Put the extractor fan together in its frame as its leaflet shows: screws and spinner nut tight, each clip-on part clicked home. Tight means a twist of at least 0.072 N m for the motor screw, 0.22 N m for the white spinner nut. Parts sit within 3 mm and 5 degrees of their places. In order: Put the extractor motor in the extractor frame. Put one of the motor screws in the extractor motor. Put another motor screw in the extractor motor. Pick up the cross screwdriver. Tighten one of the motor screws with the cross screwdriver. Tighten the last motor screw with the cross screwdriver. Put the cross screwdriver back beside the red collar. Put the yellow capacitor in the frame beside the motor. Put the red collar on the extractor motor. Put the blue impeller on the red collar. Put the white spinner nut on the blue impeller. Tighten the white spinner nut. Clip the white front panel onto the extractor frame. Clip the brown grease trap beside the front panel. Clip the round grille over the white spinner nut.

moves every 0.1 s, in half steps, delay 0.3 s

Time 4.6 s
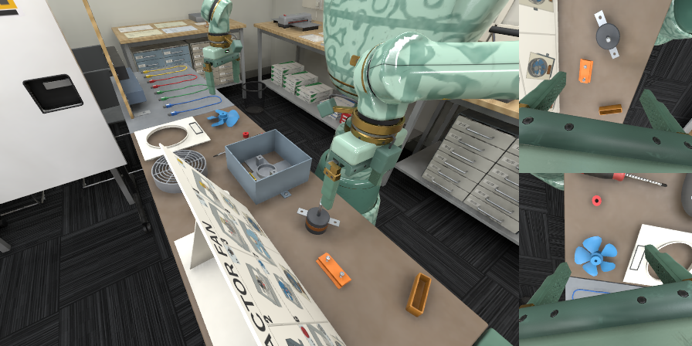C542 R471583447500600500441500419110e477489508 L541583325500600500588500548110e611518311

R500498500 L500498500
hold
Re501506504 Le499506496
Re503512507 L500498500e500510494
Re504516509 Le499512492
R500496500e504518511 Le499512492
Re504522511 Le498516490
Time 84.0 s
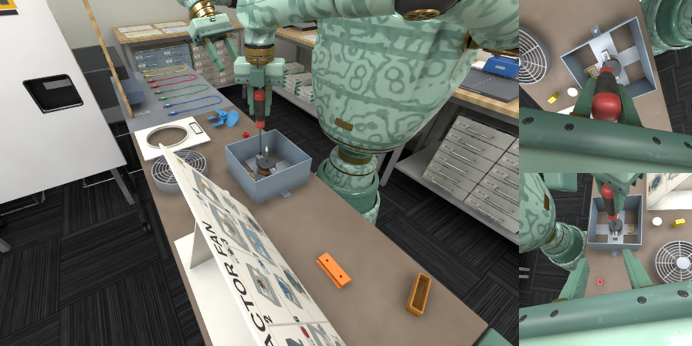C542 R481557420546576454429500429050e478524514 L501576391501600500599499483029e550505340

L498504501497540499500
L496504501497556499500
L496504501497564499500
L496504501498566501500
L497506503498568501500
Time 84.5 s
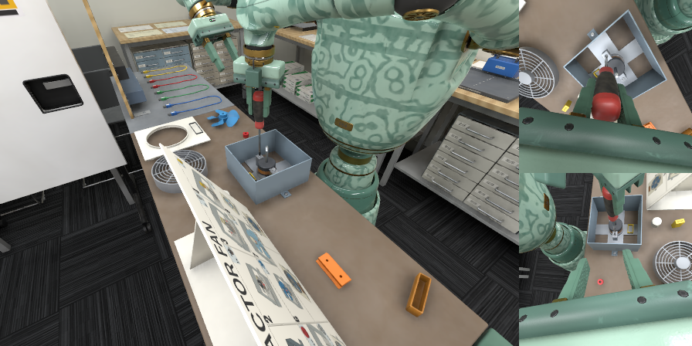C542 R481557420546576454429500429050e478524514 L500577391500600501591501459029e550505341

L495506504497568499500
L496506506497568499500
L498506505498566501500
L500506504498566501500
L500504504498566501500
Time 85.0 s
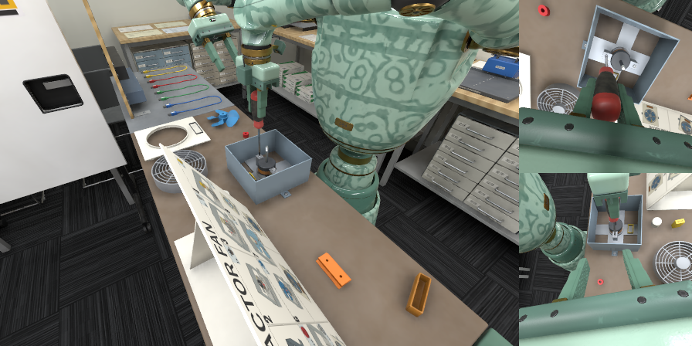C542 R481557420546576454429500429050e478524514 L499577392500600501553501415029e550504343

L500504504498556501500
L500504504498546501500
L500498500500494500500
hold
hold
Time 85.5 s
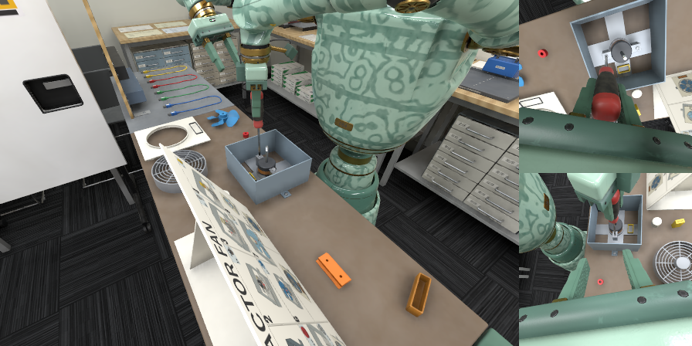C542 R481557420546576454429500429050e478524514 L499577393500600500499500400029e549504345

L502500499
hold
L502498499500502500500
L500500500500514500500
L501502502500526500500
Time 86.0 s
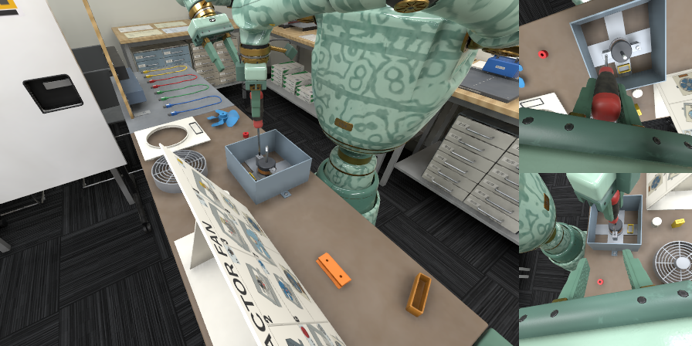C542 R481557420546576455429500429050e478524514 L499577393500600500502500400029e549504345

L501504504498532501500
L501504504498532501500
L501506502500524500500
hold
hold
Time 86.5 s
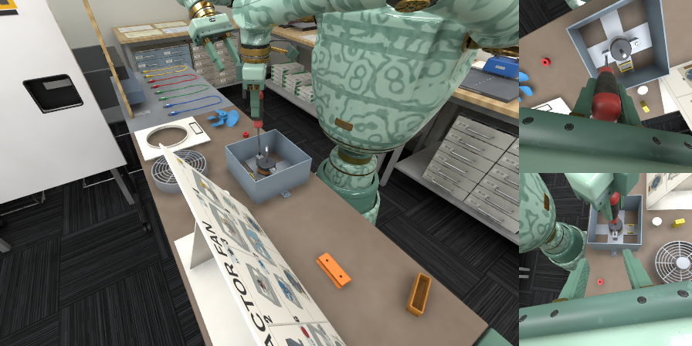C542 R481557420546576454429500429050e478524514 L499577394500600500487500401029e549503345

L501484497500490500500
L500466496500472500500
L506462489500438500500
L513476484500406500500
L519490482502392499500
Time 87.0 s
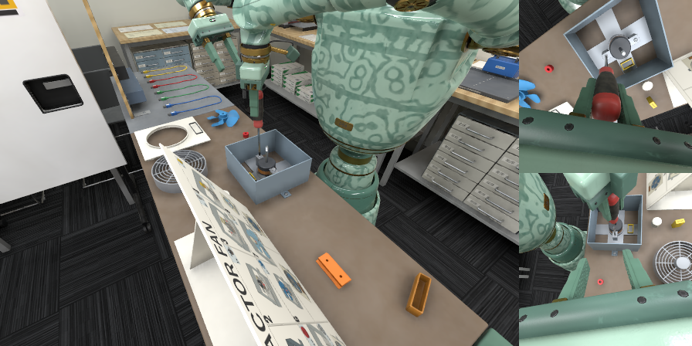C542 R481558420546576455429500429050e478524514 L499576394500600500480500402029e549503345

L521496483502388499500
L523498487502388499500
L523498488500388500500
L524498490502388499500
L524498490502386499500e511510474
